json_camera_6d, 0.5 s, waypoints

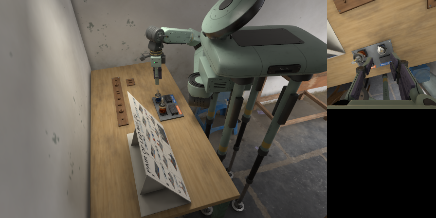R -34 -167 1117, 3 76 65, 4 -65 76, 46. Base. Camera 1657, -3 -76 -65
{"arm": {"position": [-0.034, -0.167, 1.117], "rotation": [-0.999, -0.005, 0.044, 0.037, -0.651, 0.758], "gripper": 0.046}, "base": [0.000, 0.000, 0.000]}

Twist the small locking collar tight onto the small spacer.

{"arm": {"position": [-0.034, -0.182, 1.104], "rotation": [-0.999, 0.001, 0.049, 0.036, -0.654, 0.756], "gripper": 0.108}, "base": [0.000, 0.000, 0.000]}
